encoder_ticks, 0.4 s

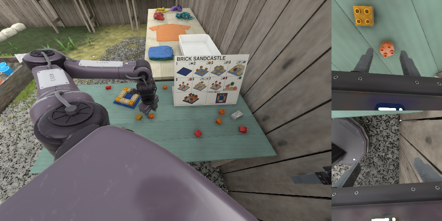R joints 151 54 -142 122 -76 28 101, 403 -280 223, 0 0 -100, 70 -71 0, 110. L joints 71 85 -86 126 -79 -10 46, 332 341 44, 0 0 -100, 99 11 0, 54. Torso joints 637. Base. Head 39 55. Camera 109 46 597, 44 36 -82, 63 -78 0
3766,2667,436,3435,1188,2363,3198,110,2857,3012,1074,3478,1150,1936,2572,54,637,0,0,2048,2494,2679

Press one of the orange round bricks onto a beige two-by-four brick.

3766,2667,436,3435,1188,2363,3198,110,2825,2998,1054,3452,1194,1907,2553,54,637,0,0,2048,2493,2678
